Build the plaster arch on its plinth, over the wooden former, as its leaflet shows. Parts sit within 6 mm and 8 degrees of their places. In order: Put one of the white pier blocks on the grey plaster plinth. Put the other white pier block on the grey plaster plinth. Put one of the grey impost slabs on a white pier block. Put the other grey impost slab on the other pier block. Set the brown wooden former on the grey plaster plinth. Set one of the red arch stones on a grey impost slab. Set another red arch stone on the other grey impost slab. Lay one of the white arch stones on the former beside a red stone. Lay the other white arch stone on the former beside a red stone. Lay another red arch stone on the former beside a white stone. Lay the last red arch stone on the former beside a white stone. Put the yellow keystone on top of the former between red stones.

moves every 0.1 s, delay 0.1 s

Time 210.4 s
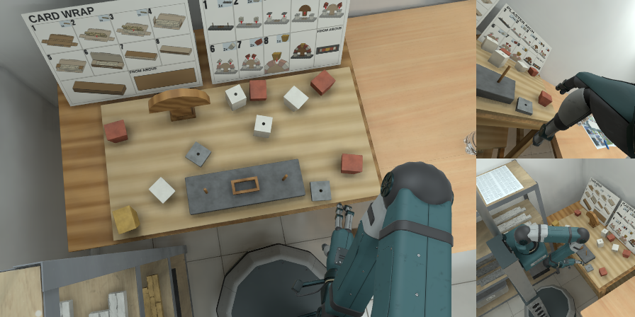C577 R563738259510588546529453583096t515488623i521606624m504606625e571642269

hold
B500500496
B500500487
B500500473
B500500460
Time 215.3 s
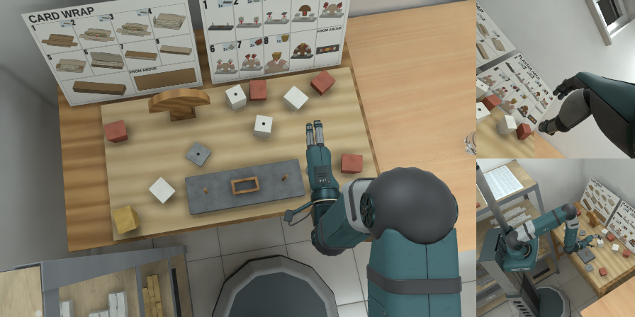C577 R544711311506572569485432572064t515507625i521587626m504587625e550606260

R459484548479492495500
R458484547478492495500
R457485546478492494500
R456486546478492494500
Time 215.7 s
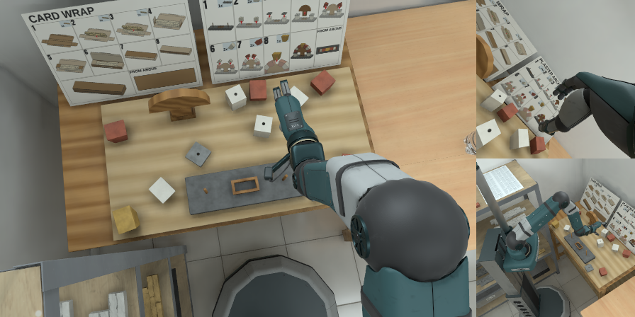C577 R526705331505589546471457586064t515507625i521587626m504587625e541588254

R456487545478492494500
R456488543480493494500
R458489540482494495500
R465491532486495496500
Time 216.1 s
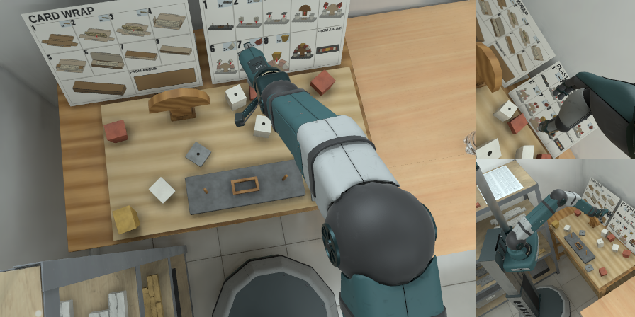C577 R508700349510598518459488590064t515507625i521587626m504587625e534589253

R474494522491496497500
R486496512496498498500
hold
hold
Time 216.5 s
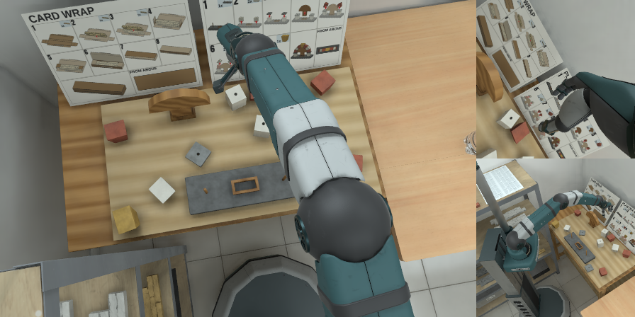C577 R499698357514599507454500589064t515507625i521587626m504587625e530601256

hold
R500501500500500500500
R500503500
R500508499e500508500
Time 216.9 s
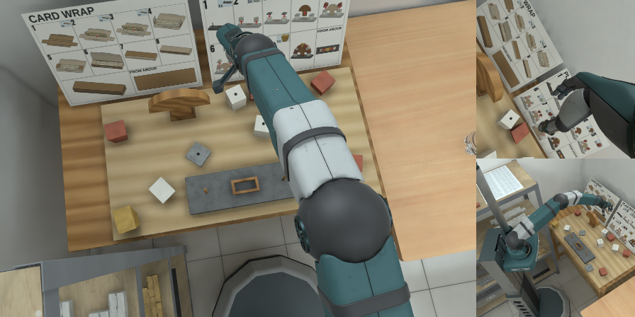C577 R499699357514599507454500589064t515507625i521587626m504587625e529602256

R500514499e500514500
R500519500e500519500
R500522501e500522501
R500526500e500524501
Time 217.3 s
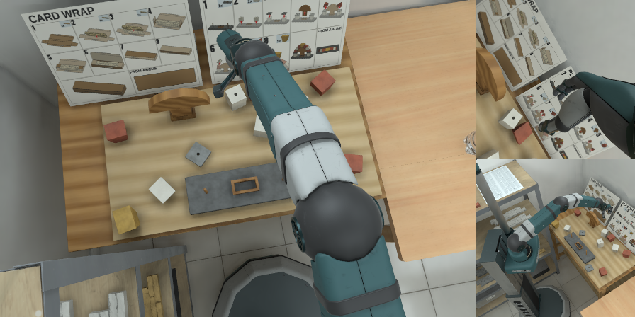C577 R499705357514599507454500589064t515507625i521587626m504587625e529607256

R500522500e500521500
R500519500e500519500
R500518500e500518500
R501516500e500516500
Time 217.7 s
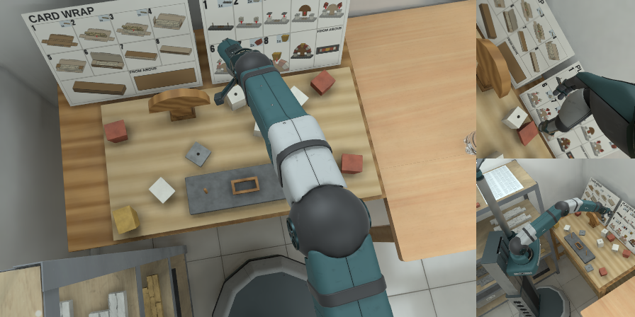C577 R499715356514599507454500589064t515507625i521587626m504587625e529616256

R501516500e500516500
R500516500e500516499
R500516500e500517500
R500517500e500517500
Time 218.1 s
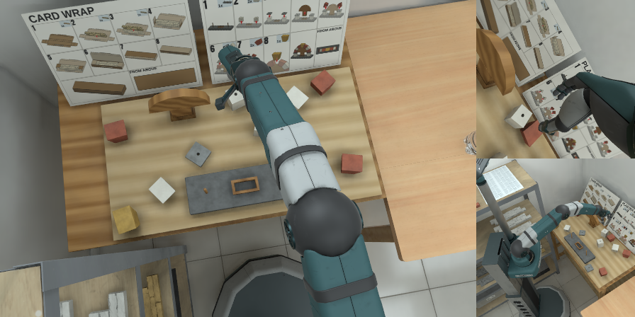C577 R499722357514599507454500589064t515507625i521587626m504587625e529623256

R500517500e500517500
R500515500e500516499
R500517499e500518499
R500521499e500521500
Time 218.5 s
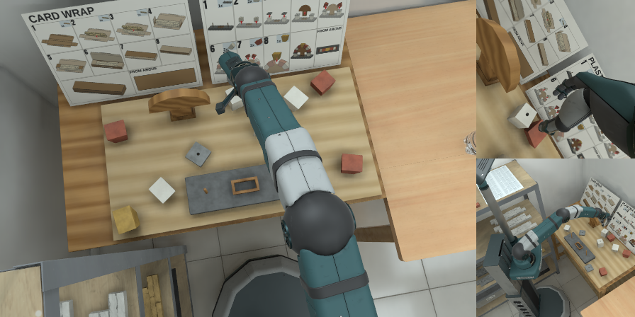C577 R499730356514599507454500589064t515507625i521587626m504587625e529633256

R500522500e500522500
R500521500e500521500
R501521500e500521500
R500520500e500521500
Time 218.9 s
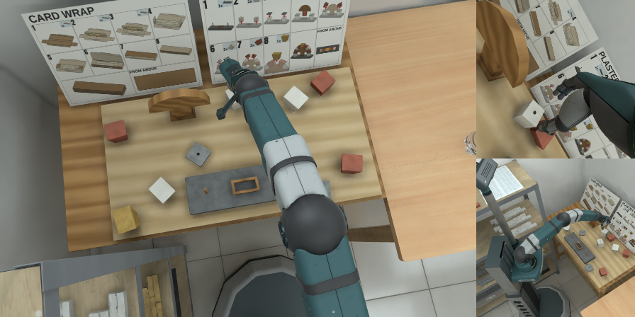C577 R499739356514599507454500589064t515507625i521587626m504587625e529642256

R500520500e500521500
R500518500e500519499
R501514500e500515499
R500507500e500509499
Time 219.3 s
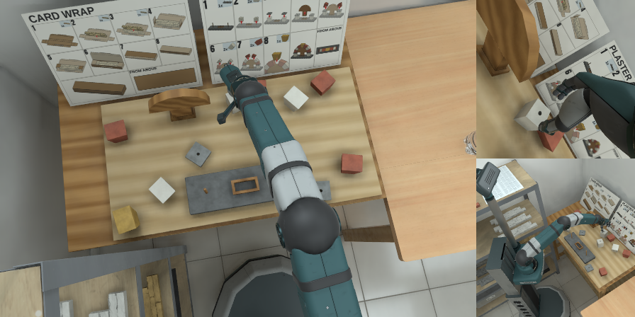C577 R499746357514599507454500589064t515507625i521587626m504587625e529648256

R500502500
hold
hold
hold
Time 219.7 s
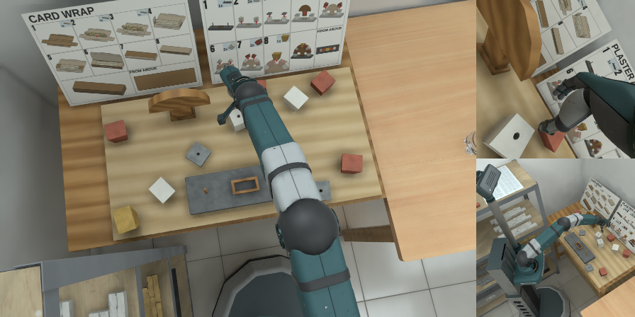C577 R499747357514599507454500589064t515507625i521587626m504587625e529650256

hold
R503499484500502502500t501498500i500501500m500501500
R506496467499504503500
R507493454498506505500
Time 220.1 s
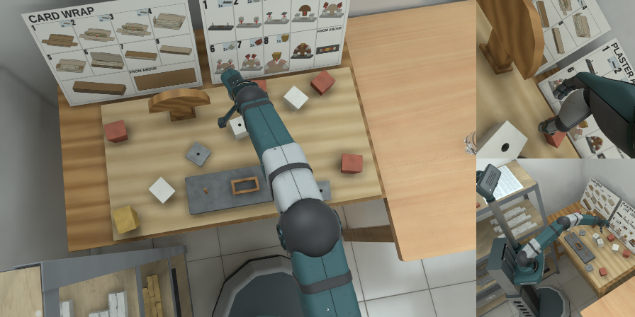C577 R500747352512599506456500590065t515507625i521587626m504587625e530648255

R508495451497507505500m500501500
R507502461497505504500
R504507476498503502500
R502507489
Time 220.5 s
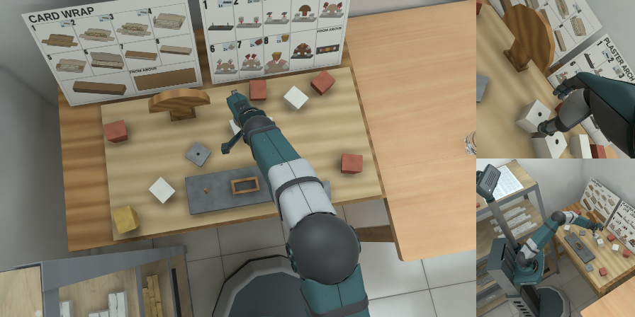C577 R502746335506600503463499593067t515506625i521588626m504588625e531632248

hold
hold
hold
R500508500t500503500i500496500m500495500
R500516500
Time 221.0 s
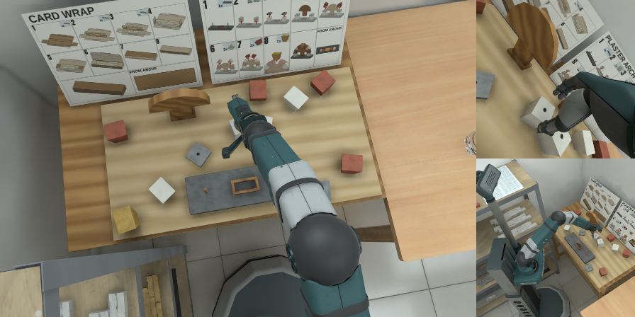C577 R503748333506600502464500593067t515506625i521588626m504588625e531631248

R500519500m500495500
R500518500t500503500i500496500m500495500
R500515500i500496500m500495500
R500511500t500503500i500496500m500495500
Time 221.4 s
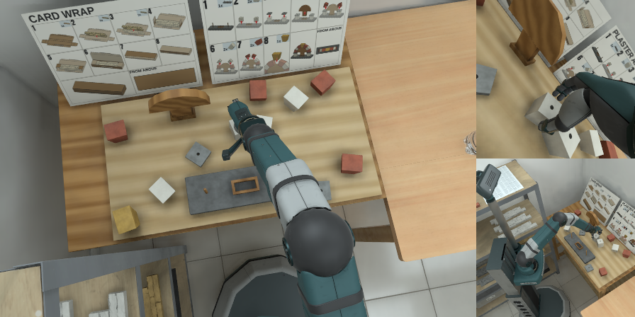C577 R503755333506600502464500593059t516508625i521583626m504582625e530636250

R500505500i500495500m500495500
Rt500503500i500495500m500495500
Rt500503500i500495500m500495500
Rt500504500i500494500m500495500
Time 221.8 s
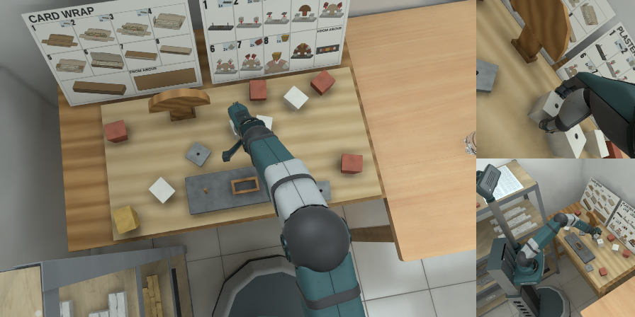C577 R503758333506600502464500593050t516512625i521577626m504576626e530638251

Rt500504500i500494500m500500499
Rt499500500i500494500m500501500
Rt500505499i500497499m500498499
Rt500513498i500492498m500494499
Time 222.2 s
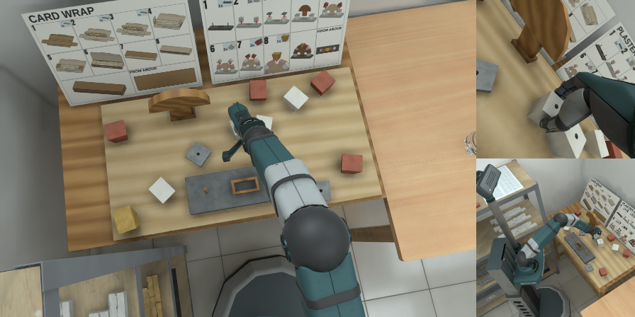C577 R503758333506600502464500593046t515513625i521573626m504575625e530638251

R501498499t502522496i499488497m500492498
R501485499504500501500t502522496i499487497
R501470498509500503500t502523496i499485496m500491498
R504458493516501505500
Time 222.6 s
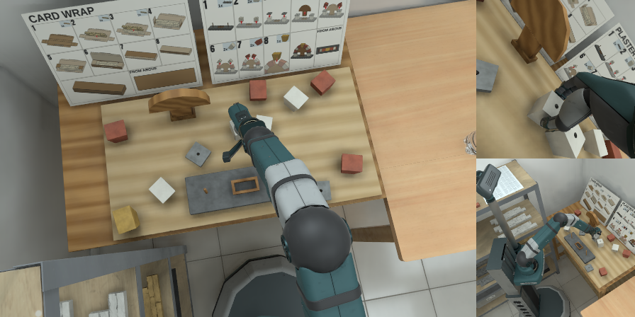C577 R503756333505600504464498593043t516515624i521572625m504573625e530636250

R508453488522501507500t501522496
R517455478523502507500
R525463468520503506500
R532474460511504503500
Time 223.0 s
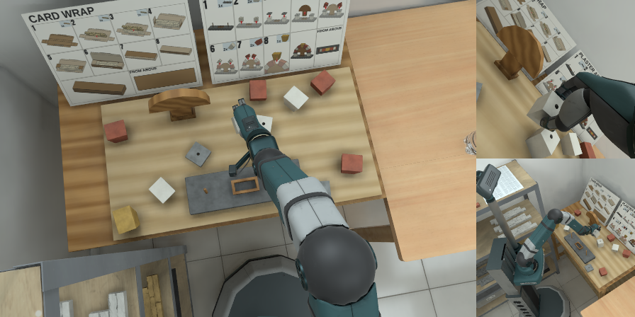C577 R506737329497595532467469589042t516514624i521572625m504572625e534621242

R537485456499505500500
R537493458487505497500
R536497461479506496500
R533499464476506496500
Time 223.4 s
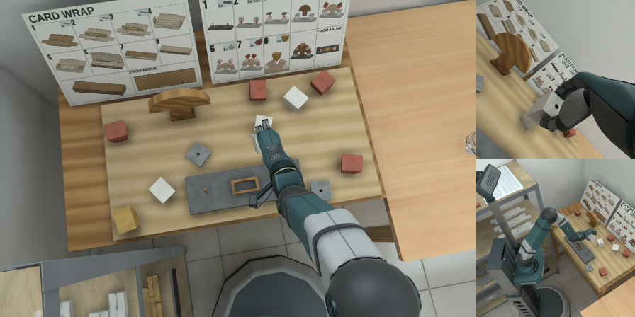C577 R522729309499595531474470592042t516514624i521572625m504572625e542606229

R531500468476505496500
R524504476482504497500
R516508485490503498500
R509507492495501499500
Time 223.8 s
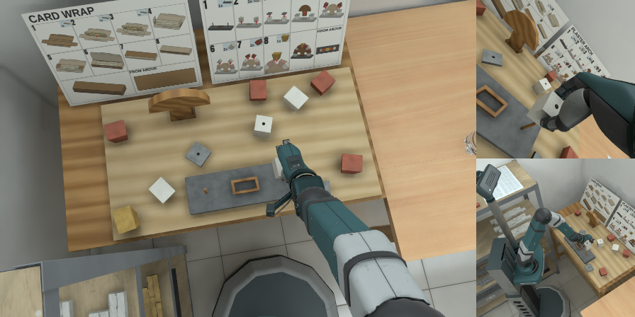C577 R533730296505600504480497598042t516514624i521572625m504572625e546602224

hold
hold
hold
R500504500500499499500
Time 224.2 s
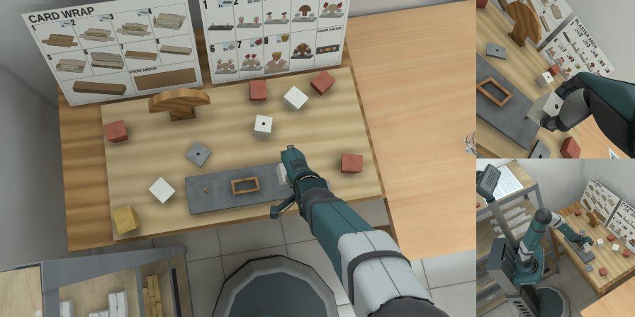C577 R535731295506600501481500598042t516514624i521572625m504572625e546602224

R500508500500498498500
R500508500500498499500
R500506500
R500505500
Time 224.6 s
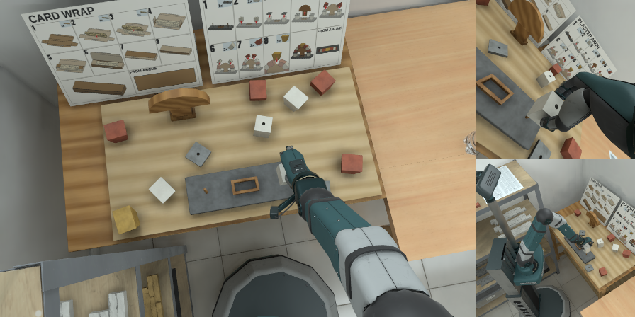C577 R535734295507600501479500598042t516514624i521572625m504572625e546603226

R500505500
Rt500523496i500486497
hold
hold
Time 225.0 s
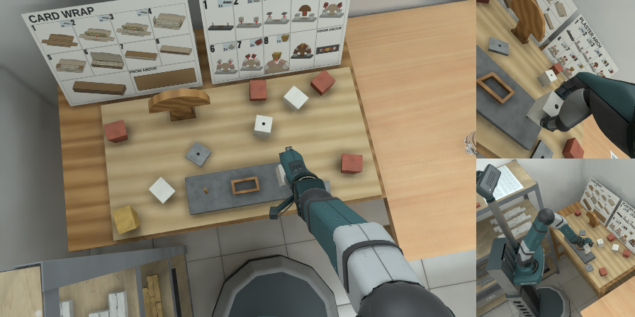C577 R535736295507600501478500598042t516514624i521572625m504572625e546604228

R500508499
R500518500
R500527500
R500530500
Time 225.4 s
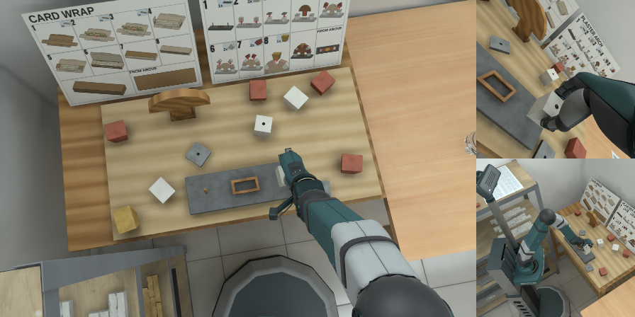C577 R535741295507600501478500598043t515515624i521572625m504572625e545609233

R500526500
R500519500
R500510499
hold
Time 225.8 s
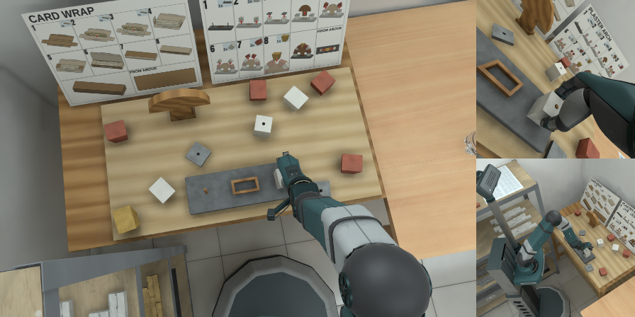C577 R535751295507600501478500598043t515514624i521572625m504572625e544615239

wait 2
Rt500512499i500493499m500496499
Rt500501500i500500501m500499500
Rt500498500i500502500m500502500
Rt500496500i500504500m500504500
Rt500492500i500511499m500511500
Rt500494500i500511500
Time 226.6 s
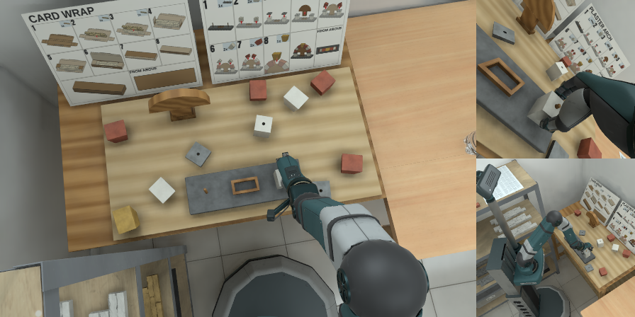C577 R535751295507600501478500598047t515512625i521574626m504575625e544615239

Rt500499500i500507500m500507500
Rt500503500i500502500m500502500
hold
hold
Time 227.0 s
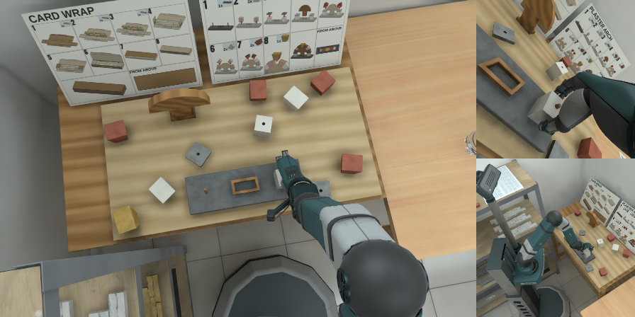C577 R535751295507600501478500598059t515509625i521584626m504584626e544615239

hold
R499486500t500494500i500507500m500506500
R497473503500502502500
R490471513501507507500
R485478527501514512500
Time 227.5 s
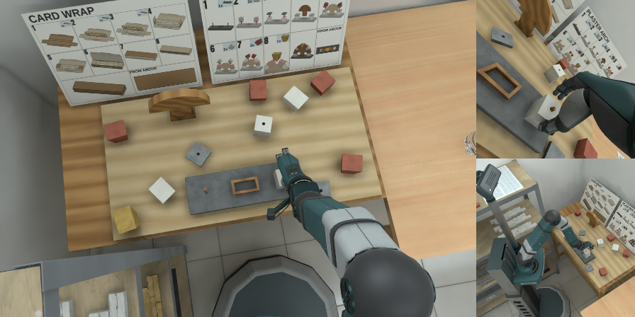C577 R534746295506600501479500598067t515506625i521589626m504588626e545611235

R485491539501518516500
R488501545502521518500
R490506546502522519500
R491507546502521519500
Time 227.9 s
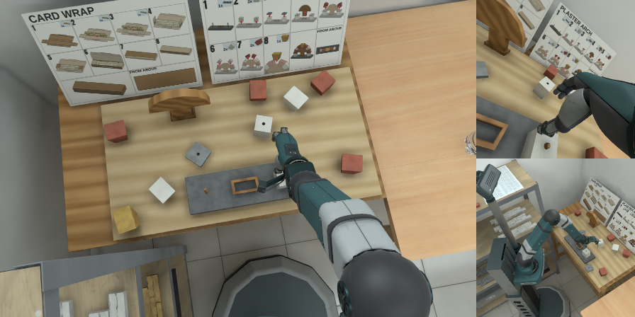C577 R527741312482598505509496600071t515504625i521590626m504590626e543615239

R491507545502518517500
R492508541502515514500
R494511530502510510500
R497512518501505505500
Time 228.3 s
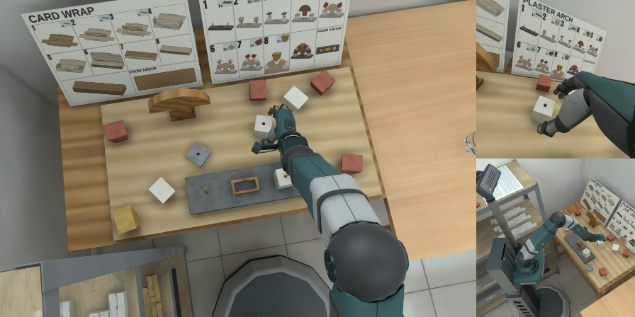C577 R522744329464592513532499595071t515504625i521590626m504590626e542623245

R499508508
hold
R501501500
hold
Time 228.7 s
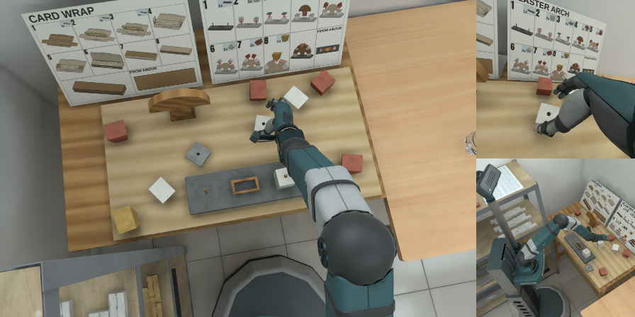C577 R521747334461591515536500593071t515504625i521590626m504590626e542628248

R501502500t500504500i500496500m500495500
R500508499
R500515499m500495500
R499520500t500503500i500496500m500495500
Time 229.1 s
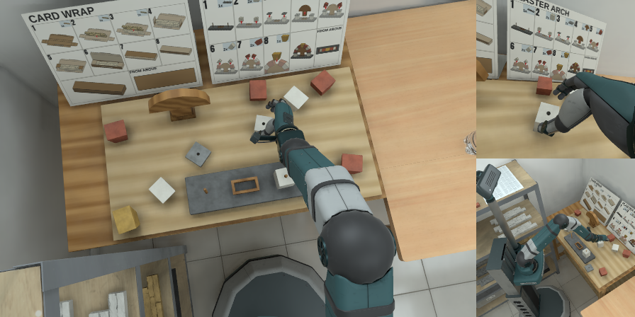C577 R521749334461591515536500593065t515507625i521587626m504586626e541631250

R500520500t500503500i500496500m500495500
R500516499t500503500i500496500m500495500
R500511500t500503500i500496500m500495500
R500505500t500504500i500495500m500494500
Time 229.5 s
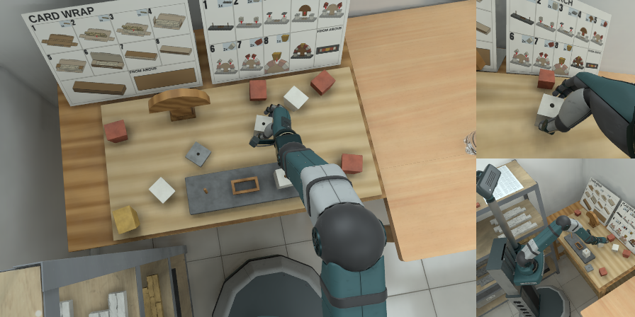C577 R521757334461591515536500593057t515510625i521583626m504580626e541636253

Rt500504500m500494500
Rt500504500i500495500m500499500
Rt500499500i500495500
Ri500494500
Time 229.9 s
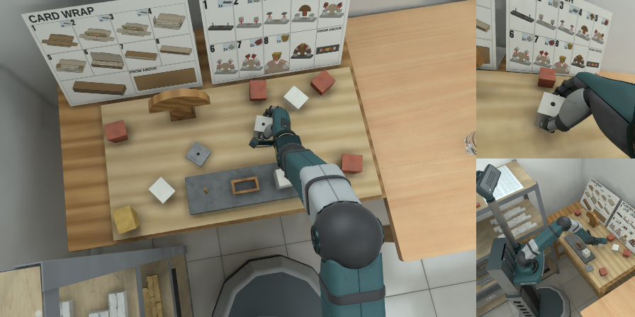C577 R521758334461591515536500593050t515513625i521577626m504577626e541636253

Ri500494500
Ri500494500
Rt500504499i500497499m500498499
Rt500513499i500493498m500495499
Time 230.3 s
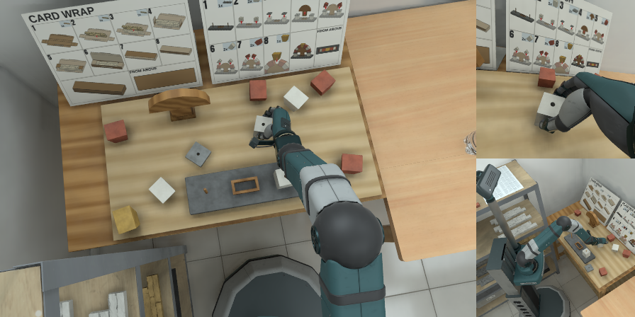C577 R521758334461591515536500593049t515511625i521572626m504577626e541636253

Rt501521497i500489497m501493498
R500500500t501522497i499487497m501493499
Rt502523496i499485496m500492498
hold
hold
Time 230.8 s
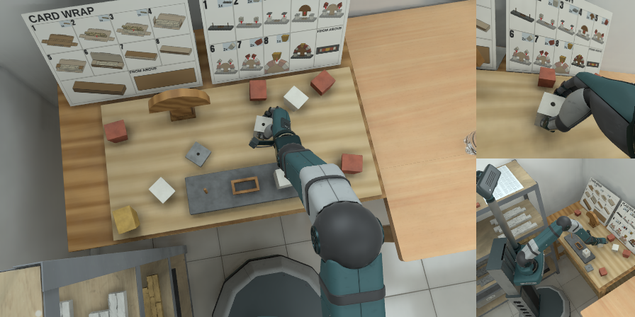C577 R521758334461591515536500593044t515514624i521571625m504574625e541636253

R495488493504499501500
R489476485510498502500
R481469474517496503500
R474468466523494504500
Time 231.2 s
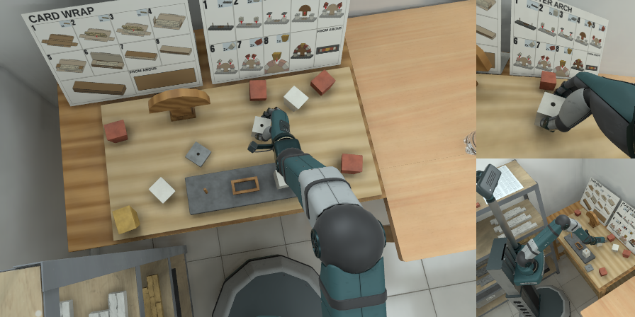C577 R518751330459588523534491594044t515514624i521571625m504574625e539630249

R470469461524493505500
R467470459520492505500
R463472457511491504500
R460475456500490501500
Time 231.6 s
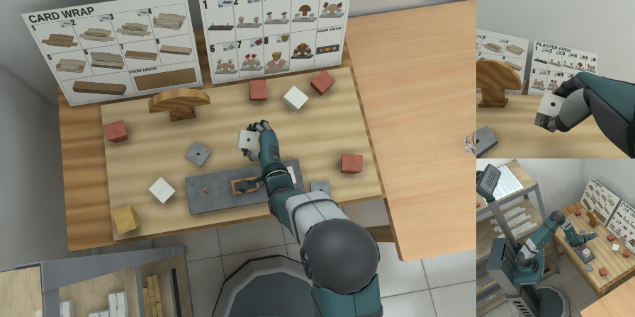C577 R505738314450575543525465590044t515514624i521571625m503574625e532623243

R459481457488489496500
R459486459480489493500
R462490461478489491500
R465493465479490490500
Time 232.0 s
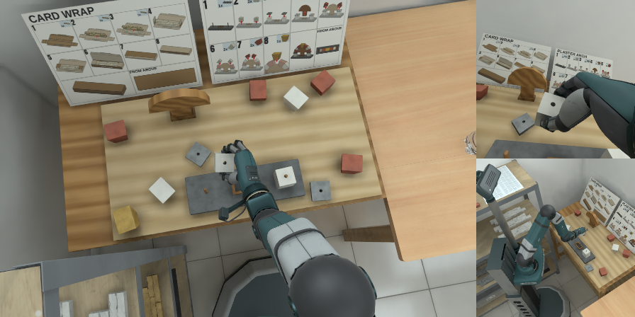C577 R491731298449582526512477597044t515514624i521571625m503574625e528612232

R473500473485492492500
R481505482491495496500
R490505490495497498500
hold
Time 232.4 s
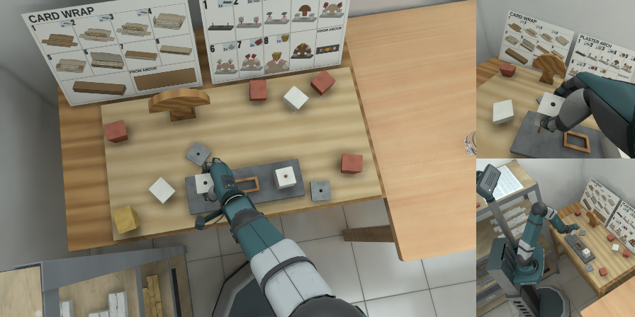C577 R481731286457590502500498600044t516514624i521571625m503574625e526606223

R498499499
hold
hold
hold
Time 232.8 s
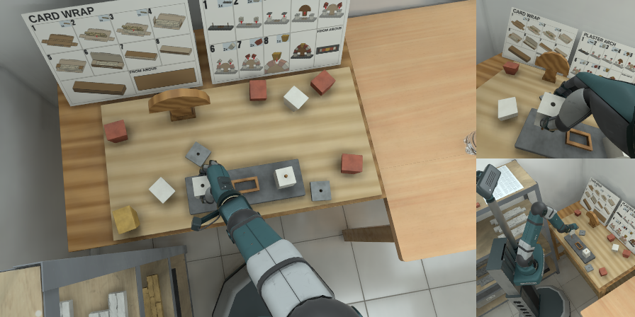C577 R480732285458591499499500600044t516514624i521571625m503574625e525606223

R500504500
R500508500t500522496i500486497
R500508500
R500505500
